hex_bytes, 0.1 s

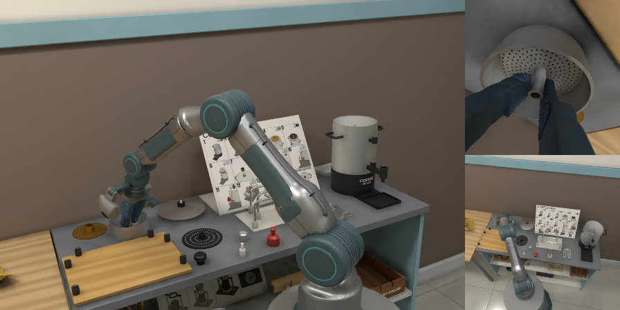R -374 694 1364, -33 91 24, -59 0 -81, 17. Base. Camera 1550, -1 33 94, 100 4 0

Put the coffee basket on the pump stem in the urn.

7E57C376680C80281AFEB800800800
